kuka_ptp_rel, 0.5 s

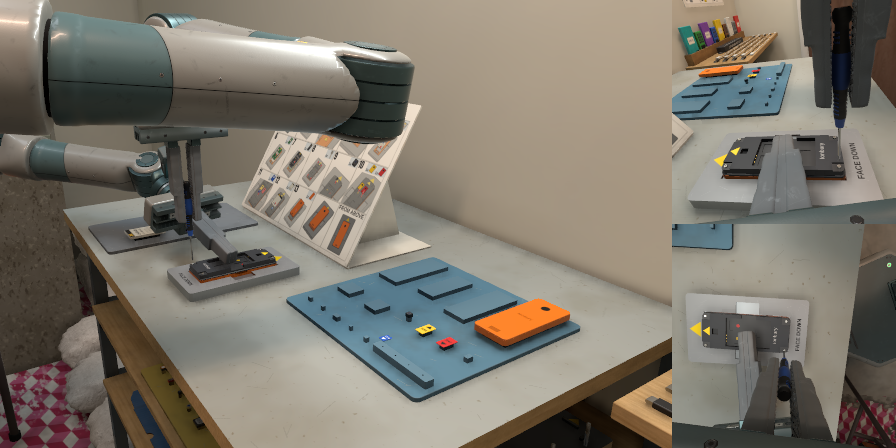R joints 81 43 -79 130 -92 98 28, 463 -177 115, 0 0 -100, -85 53 0, 13. L joints 61 16 -85 88 125 -37 109, 505 -216 40, -27 -90 -33, -96 29 0, 0. Torso joints 709. Base. Camera -183 -811 402, 82 47 -33, 50 -87 0

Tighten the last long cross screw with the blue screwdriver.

R: PTP_REL {A1 0.85, A2 0.19, A3 -0.67, A4 0.35, A5 0.42, A6 -0.54, A7 -60.64}
R: GRIP(0.1)
L: PTP_REL {A1 0.25, A2 0.07, A3 -0.05, A4 0.25, A5 -0.01, A6 0.10, A7 0.31}
SET_torso({t1 -2.4})
